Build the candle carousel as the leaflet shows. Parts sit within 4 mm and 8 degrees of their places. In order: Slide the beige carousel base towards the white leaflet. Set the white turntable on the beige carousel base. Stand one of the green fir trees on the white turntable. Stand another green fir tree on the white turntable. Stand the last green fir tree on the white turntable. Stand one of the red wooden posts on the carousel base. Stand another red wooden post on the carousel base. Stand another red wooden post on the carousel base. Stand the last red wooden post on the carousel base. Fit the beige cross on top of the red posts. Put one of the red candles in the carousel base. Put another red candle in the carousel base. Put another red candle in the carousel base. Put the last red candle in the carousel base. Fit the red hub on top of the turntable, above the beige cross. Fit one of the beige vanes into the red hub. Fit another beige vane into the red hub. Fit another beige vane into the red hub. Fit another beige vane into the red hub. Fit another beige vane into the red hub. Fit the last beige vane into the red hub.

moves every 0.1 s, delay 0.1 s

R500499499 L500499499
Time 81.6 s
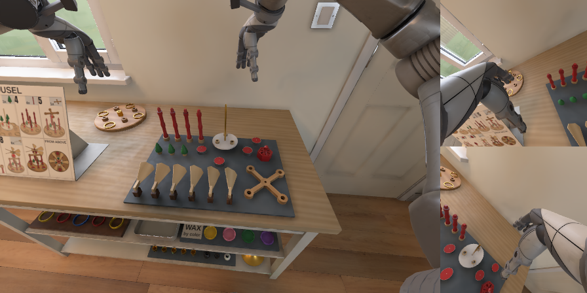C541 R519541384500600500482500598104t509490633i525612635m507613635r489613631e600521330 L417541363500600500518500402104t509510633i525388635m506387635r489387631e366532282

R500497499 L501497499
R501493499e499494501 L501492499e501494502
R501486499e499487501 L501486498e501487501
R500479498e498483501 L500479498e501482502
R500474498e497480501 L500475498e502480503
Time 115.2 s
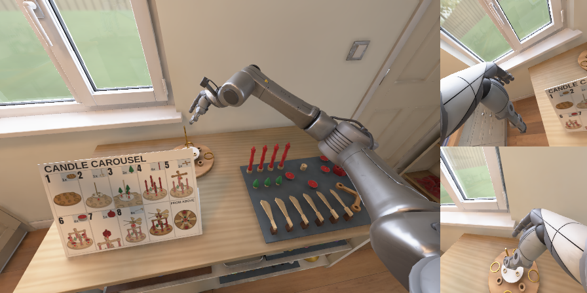C541 R475583392434575495489496599036t512512634i516581636m506547580r489543571e587574338 L367541307501600500543500410104t509510633i525388635m506387635r489387631e363509196

R550498482500500497500t502509500e542500481
R550503482500499496500t500498500e540501479
R549508482500499496500t500502500i501493499m500500498r500500498
R549511482500499495500t500501500i499500500m501500500r500501500
R550511481500499495500t501505500m500500501r500500501
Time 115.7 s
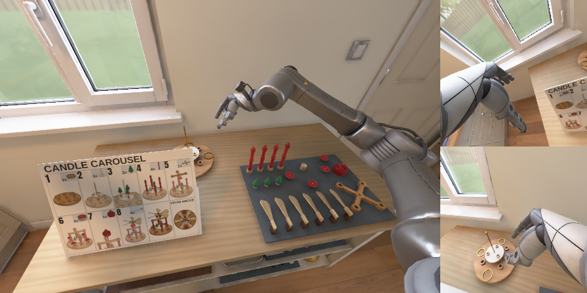C541 R501585384438579496488496599025t514520634i517574635m507547579r489543570e610573327 L366540307501600500543500410104t509510633i525388635m506387635r489387631e363509197

R550512481500499495500t500503500i499500500m500500501r500500501
R550512481500499495500i500501500
R550512482500499495500t500501500
R549513482500499495500i500501500
R547515481500499494500
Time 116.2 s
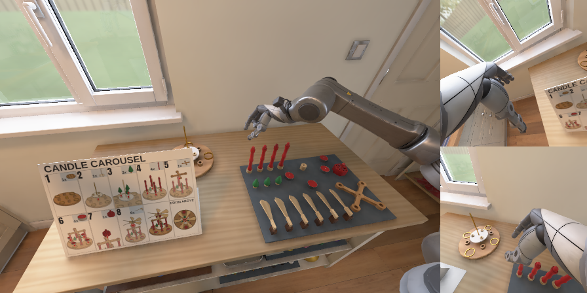C541 R528591374446584497487495599022t514524634i516577636m507547580r489543571e631568310 L366540307501600500543500410104t509510633i525388635m506387635r489387631e363509197

R546518481500500493500
R543522481500500492500
R541526482500499492500
R539528483501499492500
R537530484501499491500
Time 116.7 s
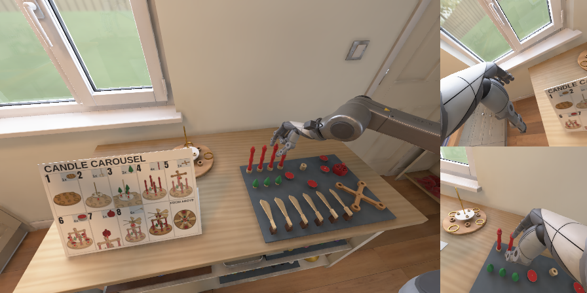C541 R553604365458591497485496599022t514524634i516577636m507547580r489543571e646559290 L366540307501600500543500410104t509510633i525388635m506387635r489387631e362509197

R529535488501499491500
R521539493501499491500
R512539499501500492500
R506536502500500493500
R502525501
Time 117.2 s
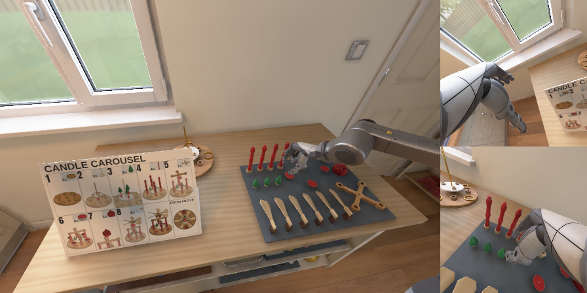C541 R565624362472596499483497599022t514524634i516577636m507547580r489543571e649558282 L366540307501600500543500410104t509510633i525388635m506387635r489387631e362509197

R500514500501500498500
R500505499
hold
hold
hold
hold
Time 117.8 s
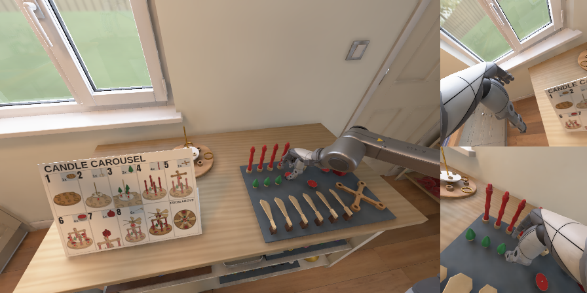C541 R566630362475597499483496599022t514524634i516577636m507547580r489543571e648563283 L366540307500600500543500410104t509510633i525388635m506387635r489387631e362509197

hold
hold
R499500499
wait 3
R499502499
R498507499
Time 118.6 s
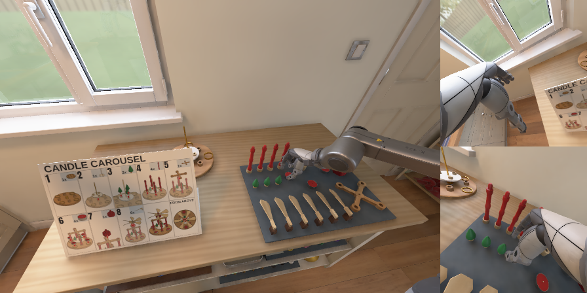C541 R566630362475597499483496599022t514524634i516577636m507547580r489543571e648564283 L366540307501600500543500410104t509510633i525388635m506387635r489387631e362509197

R496516499
R494522499
R494524499500500499500
R495521499
R497513499500500500500
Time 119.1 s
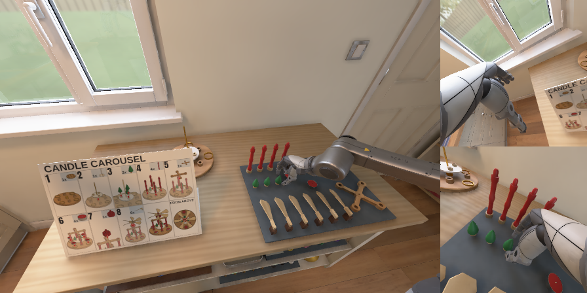C541 R563641362476597499483497598022t514524634i516577636m507547580r489543571e646571285 L366540307500600500543500410104t509510633i525388635m506387635r489387631e362509197

R498507499
hold
hold
hold
Rt501503500i500496500
Rt501505500i500495500
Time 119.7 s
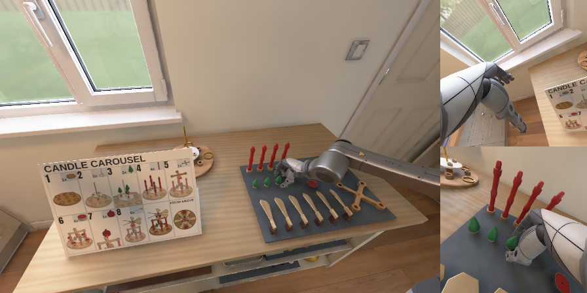C541 R562644362476597499483497598022t514524634i516577636m507547580r489543571e645575285 L366540307501600500543500410104t509510633i525388635m506387635r489387631e362509197

Ri500495500
Rt501504500i500494500
Rt500504500i500494500
Ri500494500
Rt500501500i500497499
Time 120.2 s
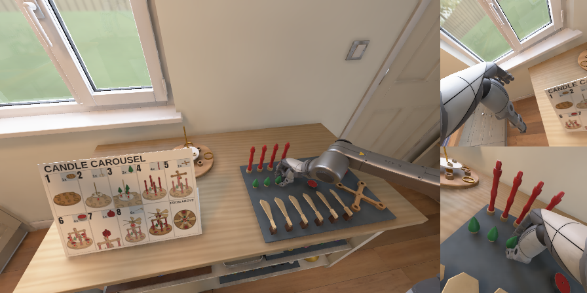C541 R562644362476597499483497598013t515530634i516570636m507547580r489543571e645575285 L366540307501600500543500410104t509510633i525388635m506387635r489387631e362509197

Rt500505499i501493498m500500499r500500499
Rt501510497i502490496m500500496r500500497
Rt501512497i502489497r500500497
R500497499t501512497i502488497m500500496r500500497
R500494499t501511497m500500497r500500497
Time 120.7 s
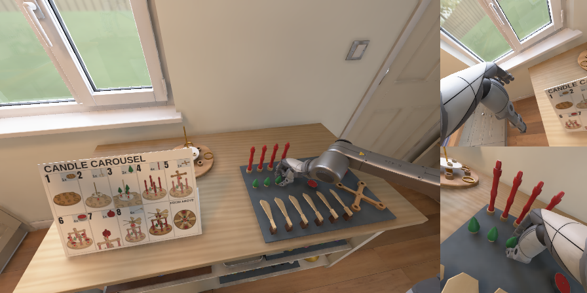C541 R562644362476597499483497598011t515531634i517568635m507547576r489544568e645575285 L366540307501600500543500410104t509510633i525388635m506387635r489387631e362509197

R500487499t501511497m500500497r500500497
R499479499t501511497m500500497r500500497
R493472499500499500500t501511497m500500497r500501497
R485468500500497500500t501512497m500500497r500501497
R475467500500495500500t501512497m500500497r500501497
